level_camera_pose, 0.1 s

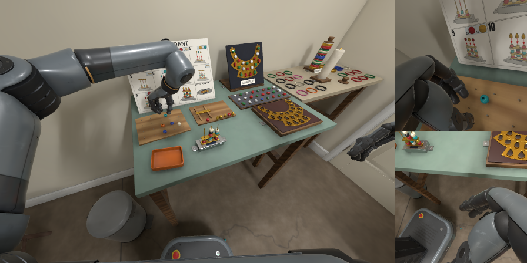R 426 253 150, -44 65 -62, -28 56 78, 96, tips 17 -13 122, 29 106 123, 6 107 125, -18 107 121. L -148 354 468, 0 100 -1, 95 0 -30, 23, tips 17 -27 123, 25 -66 124, 6 -67 124, -13 -40 67. Base. Head -2 46. Camera 1268, 0 72 69, 100 0 0
R607563288456565438472556578096t500500500i500500500m500500500r500500500 L463588367500600499595500470023t500500500i500500500m500500500r500500500 B500500500 E500500

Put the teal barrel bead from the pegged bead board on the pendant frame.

R607563287456565438472556578096 L462589372500600500598500479024r500499500
